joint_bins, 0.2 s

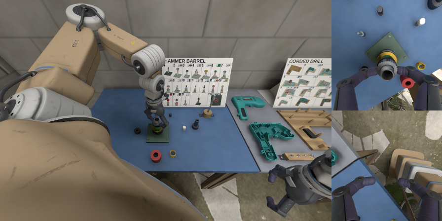R joints 112 18 -114 114 -66 11 -3, 341 -158 100, 0 0 -100, -99 -12 0, 46, tips 0 -32 130, 0 31 131. L joints 116 49 -119 136 -72 4 -91, 280 304 97, 0 0 -100, 11 -99 0, 33, tips 0 26 130, 0 -24 130. Torso joints 523. Base. Head 43 48. Camera 77 54 541, 49 46 -74, 68 -74 0

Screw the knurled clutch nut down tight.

128 128 128 128 128 128 128 92 128 128 128 128 128 128 131 127 123 129 132 127 54 38 128 128 128 128 128 128 128 128 128 128 128 128
